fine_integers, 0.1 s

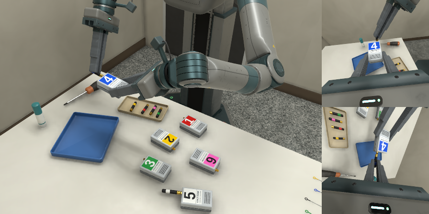R 691 105 210, 52 22 -82, 79 23 56, 8. L 694 212 192, 15 -84 -52, -98 -17 0, 49. Camera 1135 745 702, -58 -49 -65, -65 76 0
69137,10462,21029,16226,22077,7300,847,69407,21161,19201,17573,-14761,9923,4915

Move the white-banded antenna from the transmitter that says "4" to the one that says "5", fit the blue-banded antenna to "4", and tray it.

69220,10143,21111,16217,22119,7374,0,69393,20987,19247,17534,-14740,9951,3977
